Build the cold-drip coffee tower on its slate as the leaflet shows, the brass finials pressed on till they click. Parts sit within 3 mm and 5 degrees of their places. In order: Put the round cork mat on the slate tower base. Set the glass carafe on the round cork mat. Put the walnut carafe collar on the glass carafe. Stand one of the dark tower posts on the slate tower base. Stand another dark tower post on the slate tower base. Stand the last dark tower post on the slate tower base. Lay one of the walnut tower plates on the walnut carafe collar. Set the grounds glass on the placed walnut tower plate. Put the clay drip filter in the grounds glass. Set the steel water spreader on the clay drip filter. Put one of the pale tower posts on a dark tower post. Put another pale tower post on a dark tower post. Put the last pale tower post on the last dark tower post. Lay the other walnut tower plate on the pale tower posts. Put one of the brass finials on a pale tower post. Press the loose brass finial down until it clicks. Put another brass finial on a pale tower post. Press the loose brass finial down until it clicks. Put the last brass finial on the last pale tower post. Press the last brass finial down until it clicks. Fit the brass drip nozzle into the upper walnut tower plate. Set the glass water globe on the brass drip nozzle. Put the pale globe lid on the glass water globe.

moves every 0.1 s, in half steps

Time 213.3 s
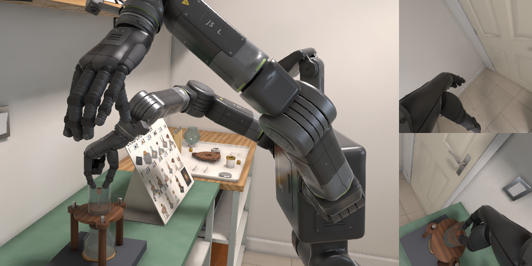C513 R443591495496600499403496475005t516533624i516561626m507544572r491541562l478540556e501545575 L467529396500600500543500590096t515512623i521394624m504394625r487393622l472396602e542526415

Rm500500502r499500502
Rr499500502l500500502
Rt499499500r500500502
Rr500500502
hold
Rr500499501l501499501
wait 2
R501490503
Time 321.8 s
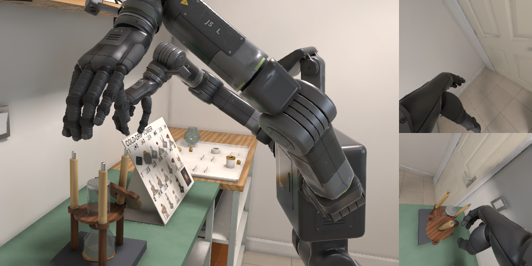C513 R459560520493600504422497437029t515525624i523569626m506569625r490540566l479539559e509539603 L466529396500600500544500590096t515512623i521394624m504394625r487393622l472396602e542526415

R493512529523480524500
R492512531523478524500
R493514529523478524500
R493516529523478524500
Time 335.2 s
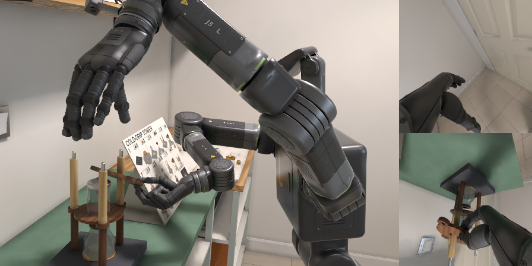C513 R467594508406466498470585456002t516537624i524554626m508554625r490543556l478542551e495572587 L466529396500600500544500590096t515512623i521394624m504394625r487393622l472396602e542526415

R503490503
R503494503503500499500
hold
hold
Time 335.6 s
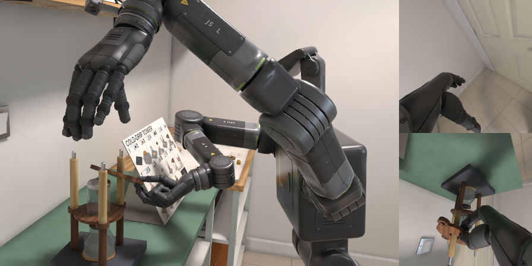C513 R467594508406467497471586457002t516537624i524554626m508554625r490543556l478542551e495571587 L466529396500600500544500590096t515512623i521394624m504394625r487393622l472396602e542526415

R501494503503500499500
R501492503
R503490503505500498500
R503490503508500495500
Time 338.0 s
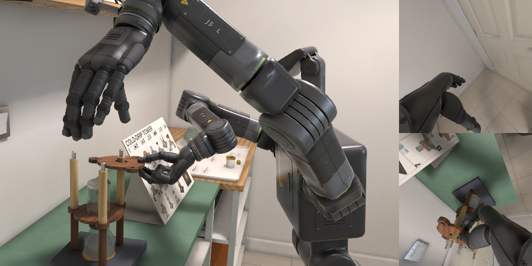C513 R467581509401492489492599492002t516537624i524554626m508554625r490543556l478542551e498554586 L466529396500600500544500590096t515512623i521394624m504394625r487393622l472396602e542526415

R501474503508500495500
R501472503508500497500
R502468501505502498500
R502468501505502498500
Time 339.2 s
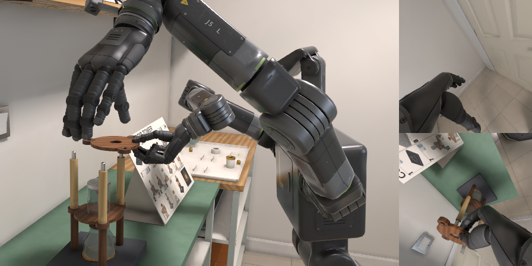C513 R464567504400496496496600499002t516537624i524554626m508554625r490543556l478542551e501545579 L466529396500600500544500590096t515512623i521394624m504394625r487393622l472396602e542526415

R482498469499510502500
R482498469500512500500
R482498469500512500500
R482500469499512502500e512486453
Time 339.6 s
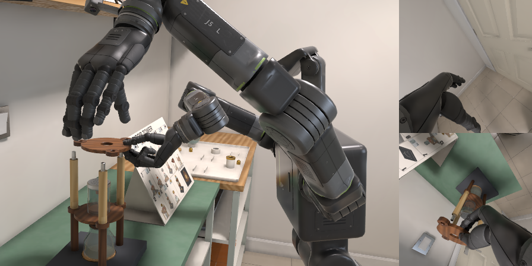C513 R459567497400497505496600499002t516537624i524554626m508554625r490543556l478542551e501545569 L466529396500600500544500590096t515512623i521394624m504394625r487393622l472396602e542526415

R483502472499510502500e517476455
R486502475499508502500
R492504486500506500500
R497508497i497486493
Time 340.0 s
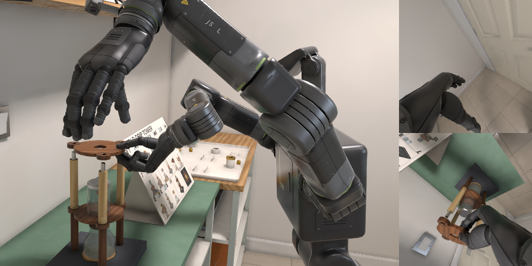C513 R456568493401496510496600499002t516537624i524554626m508554625r490543556l478542551e504542561 L466529396500600500544500590096t515512623i521394624m504394625r487393622l472396602e542525415

R501504503
hold
Ri496488495
hold
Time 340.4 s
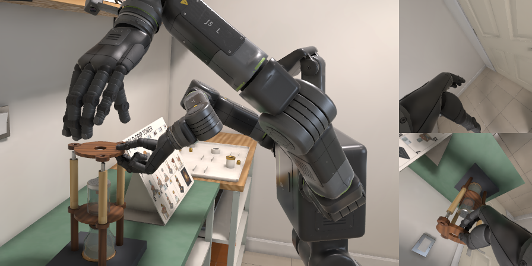C513 R456569493401496510496600499002t517537624i526554625m508554625r490543556l478542551e504543561 L466529396500600500544500590096t515512623i521394624m504394625r487393622l472396602e542525415

hold
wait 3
R501498503500498500500
R501500503
R503502503500498500500
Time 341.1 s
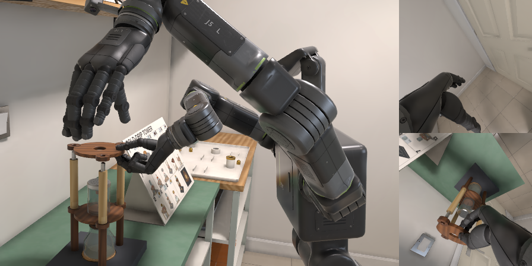C513 R456569493401496509496600499002t517538624i525555625m508554625r490543556l478542551e503543561 L466529396500600500544500590096t515512623i521394624m504394625r487393622l472396602e542525415

R503502503501498503500
R501500503501496503500
R501500503
hold
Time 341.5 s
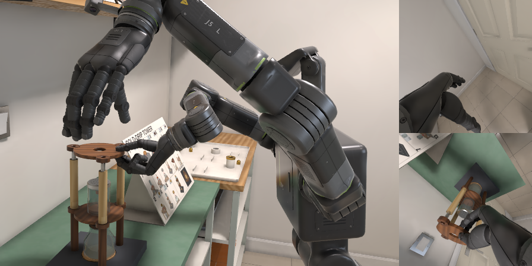C513 R456570493400495507495600500002t517538624i525555625m508554625r490543556l478542551e503543562 L466529396500600500544500590096t515512623i521394624m504394625r487393622l472396602e542525415

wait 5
R503498503
R503502503
R503504503
R501506503
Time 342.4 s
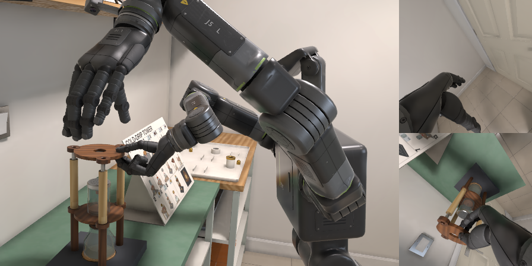C513 R456570493400495507495600500002t517538624i525555625m508554625r490543556l478542551e503544562 L466529396500600500544500590096t515512623i521394624m504394625r487393622l472396602e542526415

R501506503
R501506503
R503504503
R503502503
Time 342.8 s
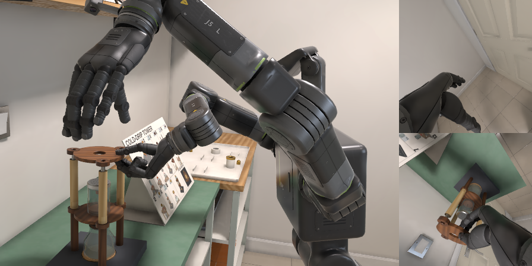C513 R456572493400495507495600500002t517538624i525555625m508554625r490543556l478542551e503544562 L466529396500600500544500590096t515512623i521394624m504394625r487393622l472396602e542526415

R503502503
hold
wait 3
R502498501
R502502501
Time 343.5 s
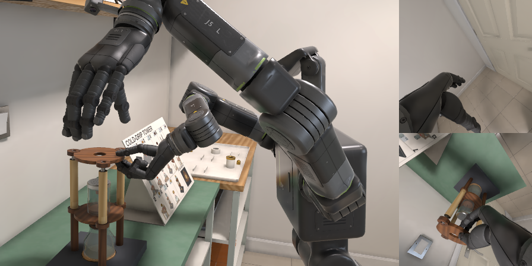C513 R456573493400495507495600500002t517538624i525555625m508554625r490543556l478542551e502545562 L466529396500600500544500590096t515512623i521394624m504394625r487393622l472396602e542525415

R502504501
R503506503
R503504503
R503504503
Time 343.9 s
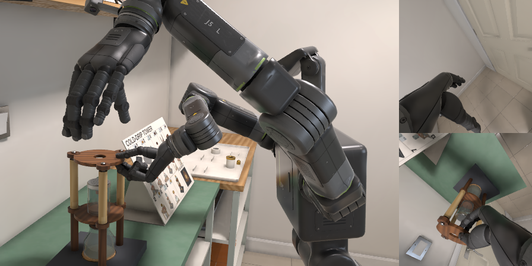C513 R456574493400495507495600500002t517538624i525555625m508554625r490543556l478542551e502545562 L466529396500600500544500590096t515512623i521394624m504394625r487393622l472396602e542526415

R501504503
R501504503
R501504503
hold
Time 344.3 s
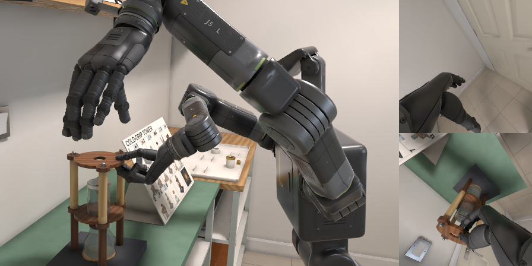C513 R456575493400495507495600500002t517538624i525554625m508554625r490543556l478542551e502546562 L466529396500600500544500590096t515512623i521394624m504394625r487393622l472396602e542525415

hold
Rt504526488i497490496m497486493
Rt501509497i499497499m499495498
Rt500499500i500501500m501500500
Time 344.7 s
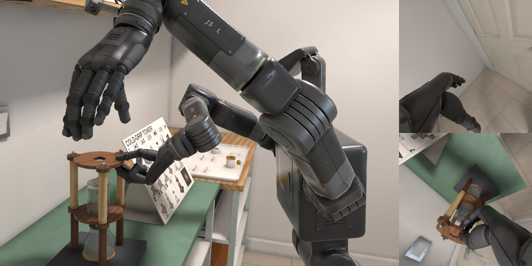C513 R456576493400495507495600500004t517536624i525555626m508555625r490543556l478542551e502546562 L466529396500600500544500590096t515512623i521394624m504394625r487393622l472396602e542526415

Rt500499500m501501500
R504498501t500499500i500502500m500502500
Rt500499500i500503500m500503500
Rt500496500i500507500m500507500r500499501l500499501
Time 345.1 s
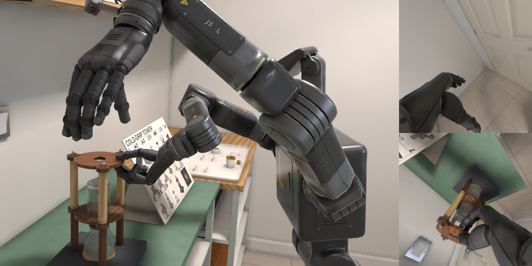C513 R456576493400495507495600500009t517533625i525558625m508558625r490543556l478542551e502546562 L466529396500600500544500590096t515512623i521394624m504394625r487393622l472396602e542526415

Rt499490499i499511500m499511500r500500503l501497503
Ri499510500m499510500r500499505l501497504
Rt499494500m499506500r500496505l501499505
Ri499503500m499503500r500498505
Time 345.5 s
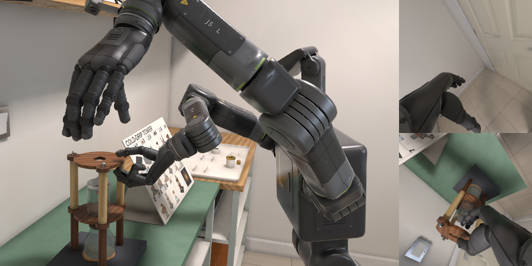C513 R456576493400495507495600500029t516524624i524568625m507568625r490540561l478539556e502546562 L466529396500600500544500590096t515512623i521394624m504394625r487393622l472396602e542525415

Rr500501503l501499503
Rr500501503l500500502
Rt499501500l500500502
hold
Rr500499501
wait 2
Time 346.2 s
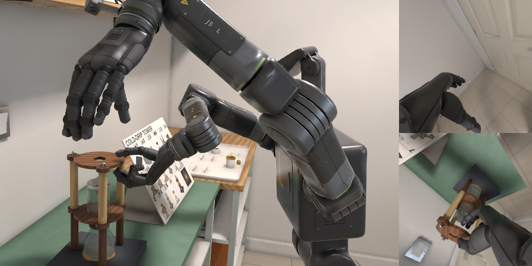C513 R456576493400495507495600500030t515525624i524569625m507569625r490540566l478539559e502546562 L466529396500600500544500590096t515512623i521394624m504394625r487393622l472396602e542525415

R514498503
R527498502
R543500500
R555500498
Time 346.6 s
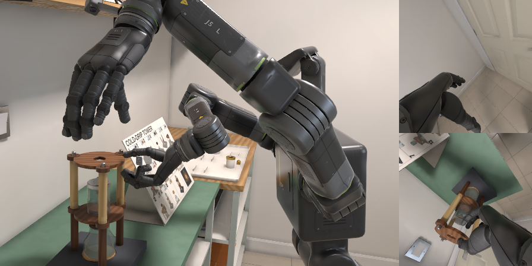C513 R462576493400495507495600500030t515525624i524569625m507569625r490540566l478539559e502546561 L466529396500600500544500590096t515512623i521394624m504394625r487393622l472396602e542526415

R559500502498500499500
R554496510497504497500
R533490536491510495500e505482515
R508484561487516490500e508464546
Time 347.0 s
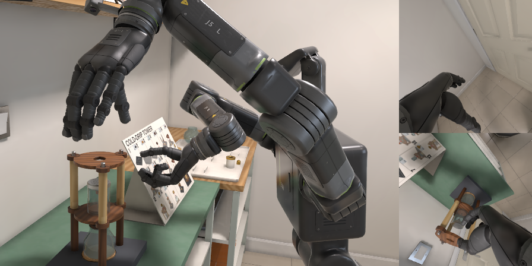C513 R471575497401498511498600496030t515525624i524569625m507569625r490540566l478539559e503544562 L466529396500600500544500590096t515512623i521394624m504394625r487393622l472396602e542526415

R483478588481522488500e515448572
R471474602478526485500e512460591
R466470609479526483500
R464472608479526483500
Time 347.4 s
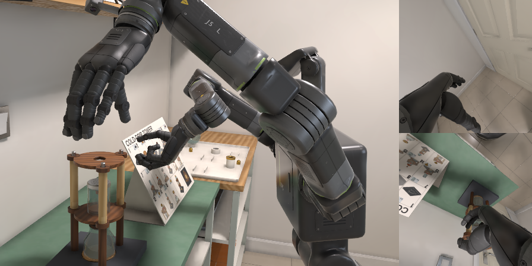C513 R465571518405511527506598481030t515525624i524569625m507569625r490540566l478539559e505537580 L466529396500600500544500590096t515512623i521394624m504394625r487393622l472396602e542526415

R462472608478528485500
R462472608476528484500 L502498501
R464472608476526484500
R466472609478526485500
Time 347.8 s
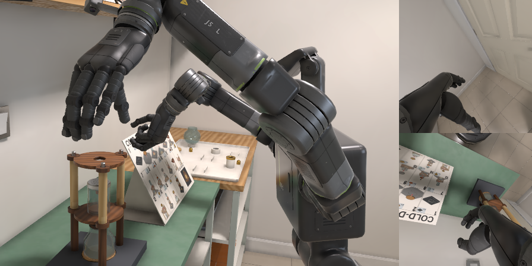C513 R458566540413528541512592463030t515525624i524569625m507569625r490540566l478539559e507540599 L466529396500600500544500590096t515512623i521394624m504394625r487393622l472396602e542526415

R469472612477528487500e523512578
R475476615477530489500e529510576
R485478616476530491500
R493482617475530492500
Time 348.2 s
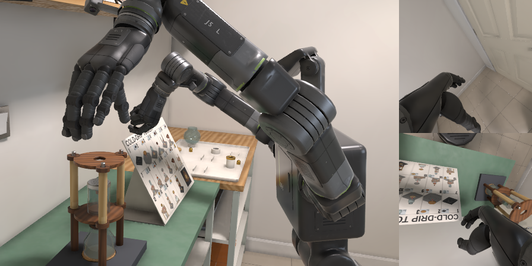C513 R453562564426542552510584446030t515525624i524569625m507569625r490540566l478539559e512542615 L466529396500600500544500590096t515512623i521394624m504394625r487393622l472396602e542526415

R501486618474530494500
R507490619475530499500
R516492618477530499500e554524577
R524494615476530501500
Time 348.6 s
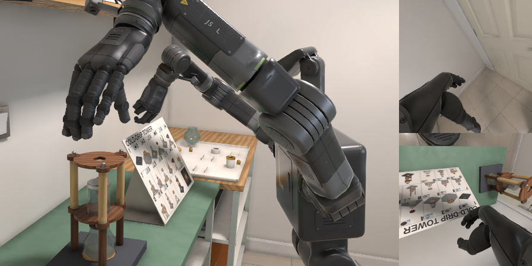C513 R456561588438553558498573431030t515525624i524569625m507569625r490540566l478539559e521548630 L466529396500600500544500590096t515512623i521394624m504394625r487393622l472396602e542526415

R528494616476530501500
R527496613476530501500
R526496615476532501500
R526496615477530499500
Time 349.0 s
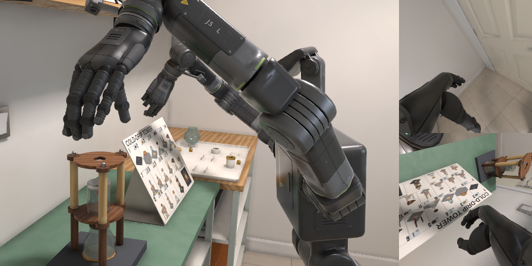C513 R461561612450563560481559422030t515525624i524569625m507569625r490540566l478539559e533554643 L466529396500600500544500590096t515512623i521394624m504394625r487393622l472396602e542526415

R528496616477530499500e561526543
R528496616476530501500e558524538
R528496616476530501500e552522531
R528496616477530499500e543522523
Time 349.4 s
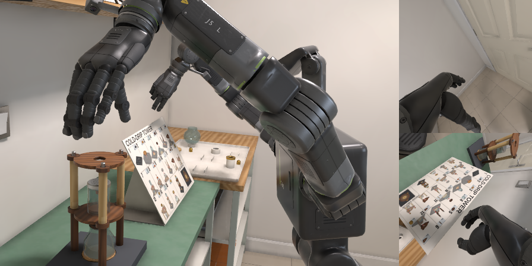C513 R467561636463573557464545418030t515525624i524569625m507569625r490540566l478539559e545559651 L466529397500600500544500590096t515512623i521394624m504394625r487393622l472396602e542525414

R527496613477530499500e538514517
R526496615477532499500
R527500613477532499500
R526508609477530499500
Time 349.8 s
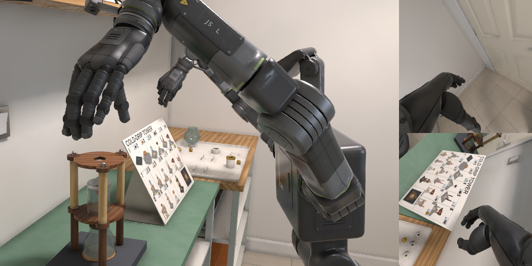C513 R473562659475583550447531421030t515525624i524569625m507569625r490540566l478539559e552562654 L466529397500600500544500590096t515512623i521394624m504394625r487393622l472396602e541526415

R525522602475530499500
R523532590475530499500
R519548578475530499500
R517560571475528499500
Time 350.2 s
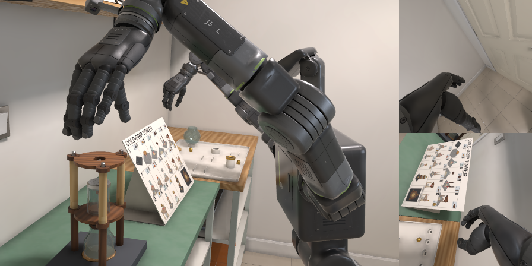C513 R477571677485592537431517430030t515525624i524569625m507569625r490540566l478539559e555565655 L466529397500600500544500590096t515512623i521394624m504394625r487393622l472396602e541526415

R515572562475528499500
R513582554475528499500
R513594548473528498500
R512600541473528498500
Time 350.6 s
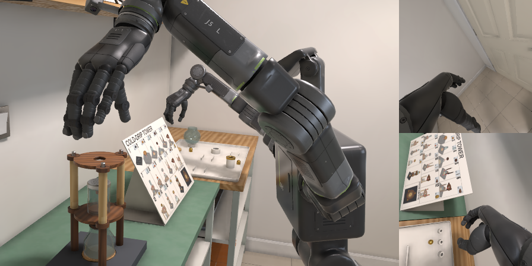C513 R480589688493598520418506442030t515525624i524569625m507569625r490540566l478539559e559570657 L466529397500600500544500590096t515512623i521394624m504394625r487393622l472396602e541526415

R513608539473528498500
R510606536475524499500
R510608534477522498500
R508610529481520499500
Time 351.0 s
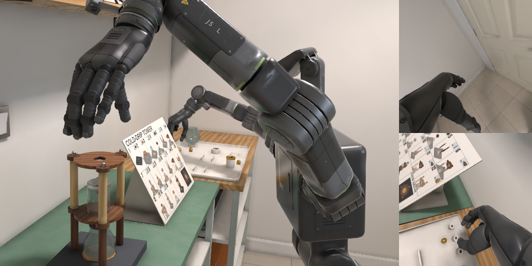C513 R482612695497600504410499457030t515525624i524569625m507569625r490540566l478539559e562575658 L466529397500600500544500590096t515512623i521394624m504394625r487393622l472396602e541526415

R507604520487516499500
R506592513492510499500
R505568504
R503546499
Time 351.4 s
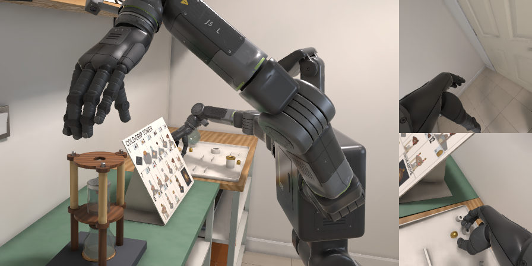C513 R482630697498600498407497463030t515525624i524569625m507569625r490540566l478539559e561578658 L466529397500600500544500590096t515512623i521394624m504394625r487393622l472396602e541526415

R501524498
R501510498
hold
hold
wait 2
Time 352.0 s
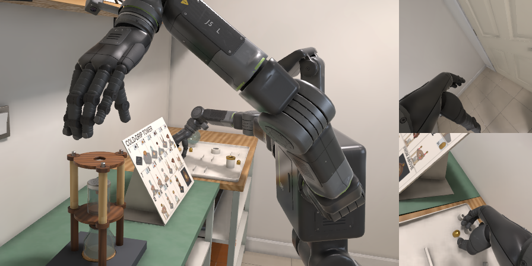C513 R482633697497600498407497463030t515525624i524569625m507569625r490540566l478539559e560579657 L466529397500600500544500590096t515512623i521394624m504394625r487393622l472396602e541526415

hold
R502496494
R500496494
hold
R501496498
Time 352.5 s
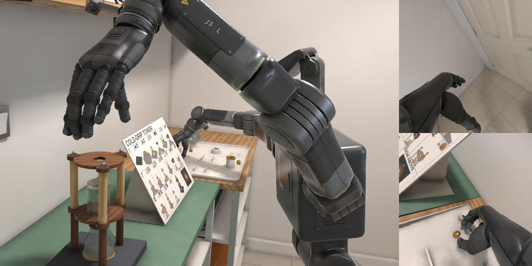C513 R482633697498600498407497463030t515525624i524569625m507569625r490540566l478539559e561579658 L466529397500600500544500590096t515512623i521394624m504394625r487393622l472396602e541526415

hold
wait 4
R501508496499500502500
R501522496
R501530498
